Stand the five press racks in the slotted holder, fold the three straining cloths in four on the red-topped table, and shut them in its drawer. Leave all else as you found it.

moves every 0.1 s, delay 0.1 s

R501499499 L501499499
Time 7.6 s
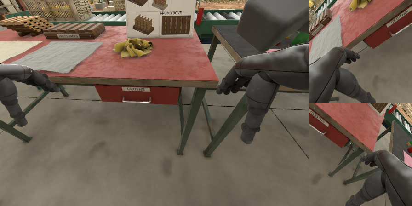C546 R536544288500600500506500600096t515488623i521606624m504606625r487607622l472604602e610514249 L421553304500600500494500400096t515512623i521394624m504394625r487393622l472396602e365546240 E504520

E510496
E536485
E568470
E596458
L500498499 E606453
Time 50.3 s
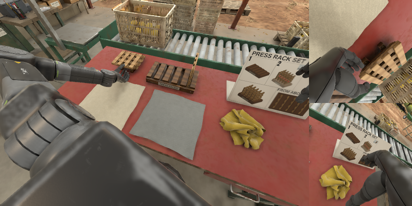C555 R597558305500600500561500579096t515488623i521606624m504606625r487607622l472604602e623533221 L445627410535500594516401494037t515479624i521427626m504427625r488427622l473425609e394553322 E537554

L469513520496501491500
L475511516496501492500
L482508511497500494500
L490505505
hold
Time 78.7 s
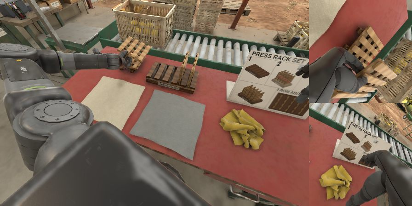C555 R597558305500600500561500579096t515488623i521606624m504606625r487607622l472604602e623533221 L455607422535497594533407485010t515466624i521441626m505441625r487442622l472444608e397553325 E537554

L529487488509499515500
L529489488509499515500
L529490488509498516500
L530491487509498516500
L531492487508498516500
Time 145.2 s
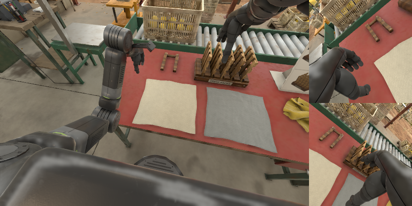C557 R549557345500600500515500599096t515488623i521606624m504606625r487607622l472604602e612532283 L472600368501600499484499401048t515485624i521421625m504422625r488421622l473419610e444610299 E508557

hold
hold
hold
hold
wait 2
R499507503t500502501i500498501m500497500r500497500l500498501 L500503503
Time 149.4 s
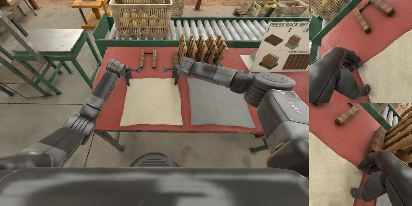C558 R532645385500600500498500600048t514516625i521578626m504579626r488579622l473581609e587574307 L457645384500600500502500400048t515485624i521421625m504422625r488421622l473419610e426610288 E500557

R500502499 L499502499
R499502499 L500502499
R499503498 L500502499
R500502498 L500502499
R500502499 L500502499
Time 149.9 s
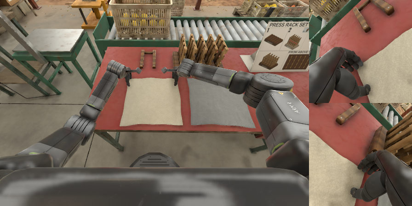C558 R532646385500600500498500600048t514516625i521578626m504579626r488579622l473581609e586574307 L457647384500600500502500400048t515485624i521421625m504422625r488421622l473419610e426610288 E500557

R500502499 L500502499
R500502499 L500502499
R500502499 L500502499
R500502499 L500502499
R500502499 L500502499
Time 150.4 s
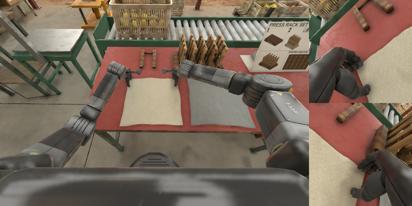C558 R532648385500600499498501600048t514516625i521578626m504579626r488579622l473581609e586575307 L457648384500600500502500400048t515485624i521421625m504422625r488421622l473419610e426610288 E500557

R500502499 L500502499
R500502499t501502500i500497500m500497500r500498500l500498500 L500502499t500498500i500502500m500502500r500503500l500501500
R500502499t501506499m500498499r500494500l500494500 L500502499t500494500r500506500l500506500
R500503499t500502500m500497500r500498500l500499500 L500503499t501484498i500507499m500504499
R500503499t500505500i500497500m500498500r500495500l500495500 Lt502476495i500512498m500506498r500504500
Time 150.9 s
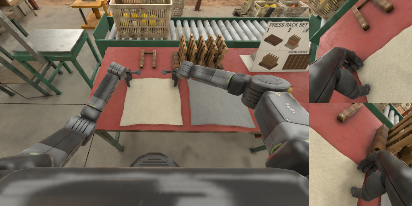C558 R532649385500600500498500600043t515519624i521577626m504577625r488575622l473577609e585576307 L457649385500600501502501400044t515482624i521423625m504423625r488425622l473422610e426610288 E500557

Rt500508499i500495499m500497500r500496500l500496500 Lt502480496m500506499r500503500l500503500
Rt500509498i500495499l500495500 Lt501492499i500506500m500505500r500505500l500505500
Rt500506499m500497500r500496500l500496500 Lt499503502i500501501r500506500l500506500
Rt500501500i500498500 L500502498t499506502m500502501r500506500l500506500
Rl500498500 Lt499506502
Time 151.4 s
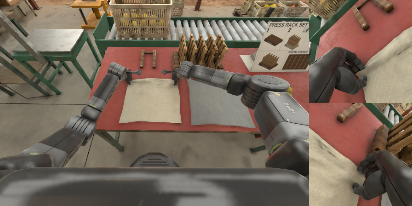C558 R532649386500600500498500600031t515526623i521572625m504573625r488570622l473572609e585576307 L457649385500600501502501400017t516464622i521434624m504431624r488432622l473430610e426610288 E500557

Rt500498501i500500501r500501500l500501500 Lt499506502i500498501m500500501r499500500l500500499
Rt500496501i500501501m500501501r500503500l500503500 Lt499509502i500495501m500497501r500495500l500495500
R501503498t500495501i500502501r500505500l500505500 Lt500511502i500493501m500495501r500492500l500492500
Rt500495500i500502500m500501500 Lt500511501
Rt500495500 Lt500511501i500495501m500496501
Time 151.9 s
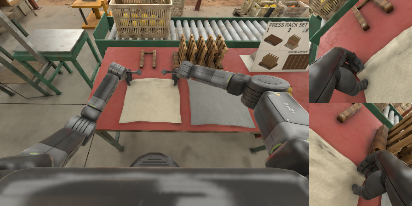C558 R532649386500600500498500600034t515523624i521571625m504573625r488573622l472575610e585576307 L457649385500600501502501400029t515473624i521429625m504429625r488428622l473426609e426610288 E500557

Ri500503500 Lt500510501i500496501
Lt500508501
R500502498t500501501i500500501m500498501r500497500l500498500 Lt500501500i500501500m500501500r500502500l500502500
Rt501509499i500496500m500498500r500494500l500494500 L500503499t501492499i500504499r500506500l500506500
Rt502520496i500490498m500495499 Lt501483497i500508499m500504499
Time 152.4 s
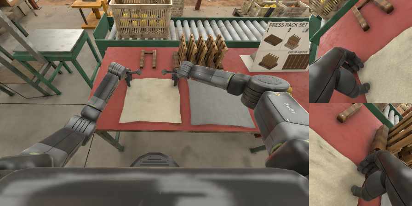C558 R532649386500600500498500600036t515521624i521572625m504572625r488573622l472575609e585576307 L457649385500600501502501400038t515480624i521427625m504427625r488427622l473425609e426610288 E500557

Rt502527492i500485496m500493498r500495500l500495500 Lt502476494i500512497m500506498
Rt501520494m500493498r500496500l500496500 Lt502475492i500513497m500507498r500502500l500502500
R501502498t500509498i500494499m500495500r500496500l500496500 Lt502481493i500511497m500507498r500503500l500503500
Rt498483506i500507503m500502502r500499500l500499500 Lt500494499i500505500m500504500r500504500l500504500
Rt499486505r500498500l500498500 Lt500499501m500503501r500504500l500504500
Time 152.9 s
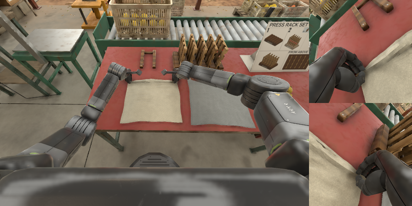C558 R532650385500600500498500600002t517545619i521559623m504564623r488565622l472567610e585576307 L457650385500600501502501400000t517453618i521440623m504436623r488434622l473432609e426610288 E500557

Rt500495502i500502501m500501501r500497500l500497500 L499502498t500501501r500504500l500504500
R501503499t500492502i500505502m500501502r500501500l500501500 Lt499503502i500502500r500504500l500505500
Rt499492502i500505502 Lt499506503i500501501m500501501r500504500
Rt499490502i500506502r500503500 Lt499507503i500499501m500500501
Rt499497501i500502501m500499501r500499500l500499500 Lt499506502l500501500
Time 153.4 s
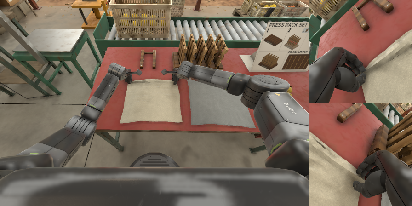C558 R532649386500600500498500600019t515530624i521564625m504565625r488565622l472567610e585576307 L457649385500600501502501400003t516458621i521441624m504439624r488440622l473438609e426611288 E500557

R501503499t500504499i500499500m500499500r500494500l500494500 Lt500505502i500497501m500499501r500499500l500499500
Rt501511498i500495499m500498499 Lt500506502i500496501m500498501r500497500l500497500
Rt501514496i500494498m500497498r500495500 Lt500507502r500496500l500496500
R500502498t501513496i500494498m500497499l500498500 Lt500504501i500498501m500501501r500499500l500499500
Rt502517493i500491497m500495498 Lt500499500m500500501r500504500l500504500
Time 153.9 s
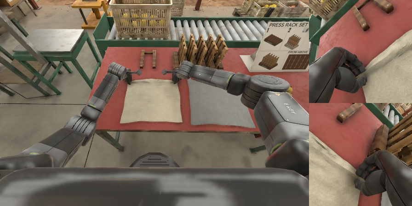C558 R532649386500600500498500600006t516540622i521559624m504562624r488559622l472562610e585576307 L457649385500600501502501400010t515464623i521440624m504438625r488438622l473436609e426610288 E500557

R500501498t502514494i500492498m500496499 Lt500493499i500502500m500501500
R500502498r500499500l500499500 L500503498t501488496i500505498m500502499
Rt501510496l500498500 Lt501491497i500504499r500502500l500502500
Rt501508497i499494498m500497500r500498500 Lt500497499i500502500m500501500
Rt501511496i499493498l501498500 Lt500496499i500502500m500501500
Rt503524488i499485495m500493498r500498500 Lt502483493i499509497m500504499
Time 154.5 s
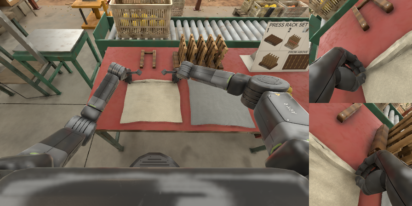C558 R532649385500600500498500600000t516543621i521557624m504559624r488557622l472559610e585576307 L457649385500600501502501400001t516457622i521443624m504441624r488443622l473441609e426610288 E500557

Rt505531482i499481492m501490496 Lt505469482i499517492m500509496r500501500l500501500
Rt505532481i499480491r500498500l500498500 Lt505467479i499520491m500509496
Rt505532480i500479490m501490496r500498500 L499503498t505467479m500507497r500502500l500502500
R501503499i500478490l500498500 Li499521491
Ri494480491m500490496r500498500l500498500 Lt505467479i500522491m501506498r500502500l500502500
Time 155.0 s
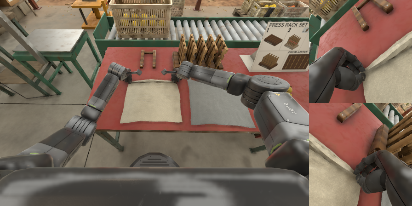C558 R532649386500600500498500600000t516548620i525556624m505557624r488555622l473557610e585576307 L457649385500600501502501400000t516455621i520442624m504446622r488444622l473442609e426611288 E500557

Rt505529481 Lt505467479m501506498
Ri496479491 L500503499m501506498r500502500l500502500
Rt506530481i497479490m501490496r500499500l500499500 Lt506468479i500524489
Rr500499500 Lm501507497
Ri497478490m501489496l500499500
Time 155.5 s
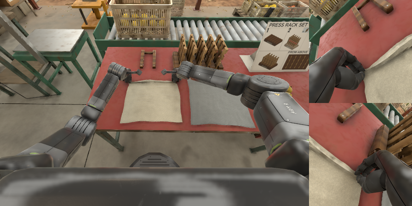C558 R532649386500600500498500600000t514548620i522556624m504556624r488553622l472555610e585576307 L457649385500600501502501400000t516452621i519442625m504447622r488447622l473445610e426610288 E500557

Rt507530480r500499500 Lr500501500l500501500
Ri499477489m500489495l500499500 Lm500507497
Rt506531480m500488495r500498500l500499500
hold
R502501497l500499500 L500501497
R502498495i499477489 L500498495t505468479
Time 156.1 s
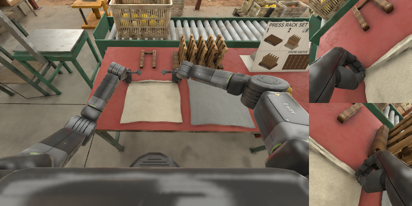C558 R532649386500600500498500600000t514548620i521555625m503555625r488551622l472553610e585576307 L457649385500600501502501400000t516452621i520442625m504447623r488448622l473446609e426610288 E500557

R502493493t507531480 L500493493499501500500
R501486491 L500486491499501500500
R500481489t507532479i499476488m502488494 L499482489
R500481487 L499482487
R500483487 L499483487
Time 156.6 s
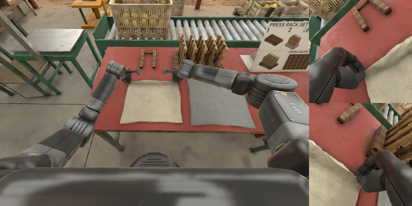C558 R532645382500600500498500600000t514548621i521555625m503555625r488550622l472553610e589574305 L457645381500600500501500400000t516452621i520442625m504447623r488448622l473446609e424611286 E500557

R500483487 L500483487
R500484487500500499500 L500483487
R500484486 L500484486
R499484485 L500484485
R499484485 L500485484499500500500
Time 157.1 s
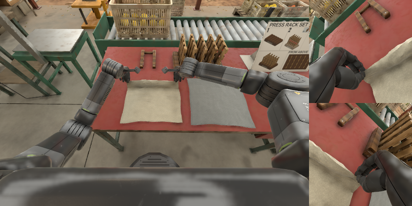C558 R532637375501600500499500600000t514549621i521555625m504556625r488550622l472553610e594570304 L457637375500600500501500400000t516452621i520442625m504447623r488448622l473446609e422612284 E500557

R500485484 L499485485
R500486484 L499486485
R500487484 L500487484
R500487484 L500487483
R500487483 L500487483
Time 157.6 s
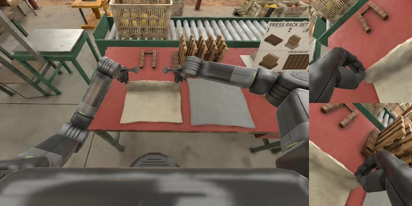C558 R532630368501600500498500600000t514549621i521555625m504556625r488550622l472553610e599567302 L457630367500600499501499400000t516452621i520442625m504447623r488448622l473446609e419613282 E500557

R500488483 L500487483
R499489482 L500488482
R500489482 L499489482
R500490483 L499490484
R500492487 L500492487
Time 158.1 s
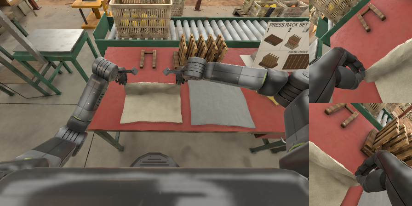C558 R532624359501600500498500600000t514549621i521555625m504556625r488550622l472553610e603565300 L457624359500600499501499400000t516452621i520442625m504447623r488448622l473446609e417614279 E500557

R500494491 L500495491
hold
hold
hold
hold
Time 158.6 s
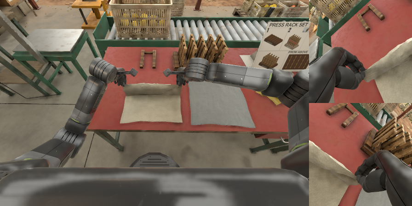C558 R532622356501600500499500600000t514549621i521555625m504556625r488550622l472553610e604564299 L457622355500600499501499400000t516452621i520442625m504447623r488448622l473446609e416615278 E500557

hold
hold
R499500495 L500499494
R499501489 L500500489
R499503483 L499502483
R499504479 L499504480501500500500
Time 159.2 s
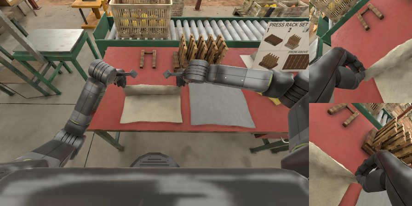C558 R531622353501600500498500600000t514549621i521555625m504556625r488550622l472553610e605564298 L457622352500600499501499400000t516452621i520442625m504447623r488448622l473446609e416615276 E500557

R499505478500501501500 L499505478
R500506478 L500506478
R500507480 L500507479
R499508480 L500508480
R499509481 L499508481
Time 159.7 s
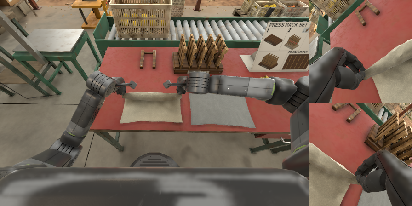C558 R531626343500600500499500600000t514549621i521555625m504556625r488550622l472553610e607567296 L457626342500600500501500400000t516452621i520442625m504447623r488448622l473446609e413618268 E500557

R500509481 L499509481
R500510482 L499511482
R499512482 L500512482
R499513483 L500513483e492502481
R500514484 L499514484
